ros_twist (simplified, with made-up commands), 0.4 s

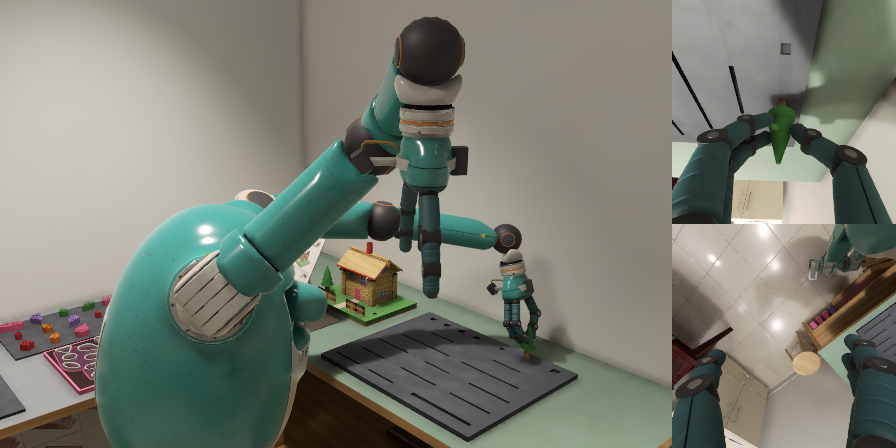R 307 -437 525, 0 0 -100, 0 100 0, 126, tips 0 -75 146, 12 74 147, -12 74 147. L 670 303 75, 22 -26 -94, 77 64 0, 18, tips 0 15 145, 12 -20 146, -12 -20 146. Base. Camera 200 -1184 789, 1 96 -28, 100 -1 0

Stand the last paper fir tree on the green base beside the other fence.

right_twist: {linear: {x: 0.000, y: 0.000, z: 0.000}, angular: {x: 0.00, y: 0.00, z: 0.00}}
right_gripper: {position: 0.126}
right_thumb: {thumb_x: 0.000, thumb_y: 0.000, thumb_z: 0.000}
right_index: {index_x: 0.000, index_y: 0.000, index_z: 0.000}
right_middle: {middle_x: 0.000, middle_y: 0.000, middle_z: 0.000}
left_twist: {linear: {x: -0.056, y: 0.040, z: 0.063}, angular: {x: -0.02, y: 0.02, z: -0.26}}
left_gripper: {position: 0.013}
left_thumb: {thumb_x: 0.000, thumb_y: -0.002, thumb_z: 0.000}
left_index: {index_x: 0.000, index_y: 0.003, index_z: 0.000}
left_middle: {middle_x: 0.000, middle_y: 0.003, middle_z: 0.000}
cmd_vel: {linear: {x: 0.000, y: 0.000}, angular: {z: 0.000}}
